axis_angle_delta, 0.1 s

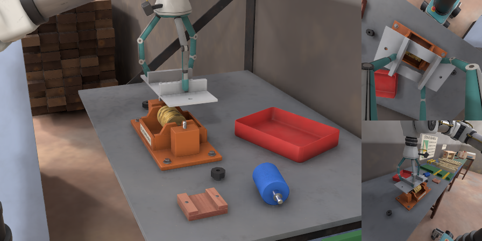R 490 94 946, 0 1 -100, -11 99 1, 119, tips 0 -80 199, 51 31 197, -47 32 200. Camera 269 -1012 1297, 19 90 -38, 98 -21 -2

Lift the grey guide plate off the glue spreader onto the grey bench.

position: 4.3 4.8 0.5; rotation: -0.86 -0.50 0.00 0.2; gripper: 10.4; thumb: 0.0 1.6 0.2; index: -0.2 -1.8 0.1; middle: 0.1 -1.8 -0.1
